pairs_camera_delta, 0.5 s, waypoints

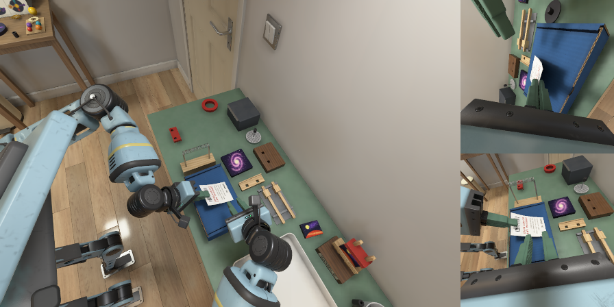R 14 154 659, -35 -28 89, 90 -36 24, 20. L -83 137 714, 64 7 76, -63 62 47, 0. Base. Camera 814, 6 -52 -85

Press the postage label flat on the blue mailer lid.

R: position x=-30 y=-14 z=+86 rotation rx=-0.1 ry=-0.1 rz=+0.0 | L: position x=-13 y=+23 z=+29 grip=-1 | base forward=+0 left=+0 turn_left=+0.0
